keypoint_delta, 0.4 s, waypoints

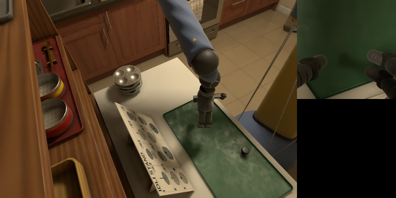R 166 796 491, -1 100 0, -3 0 -100, 65, tips 0 -44 176, 15 43 178, -15 43 178. Camera 912, -9 79 61, 99 11 0

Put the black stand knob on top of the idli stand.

R618518406502500504502499495t500499500i500501500m500501500
